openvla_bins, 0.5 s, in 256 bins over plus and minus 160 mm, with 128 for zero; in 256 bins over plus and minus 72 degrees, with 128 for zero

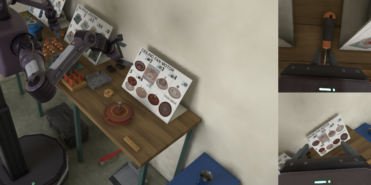R -62 -193 1459, 62 15 77, 31 86 -41, 110. L -638 -447 2279, 8 64 76, 65 55 -53, 26. Base. Camera 1266, 9 -74 -67

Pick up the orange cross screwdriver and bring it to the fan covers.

128 128 128 128 128 128 255 130 129 127 128 127 129 0 128 128 128
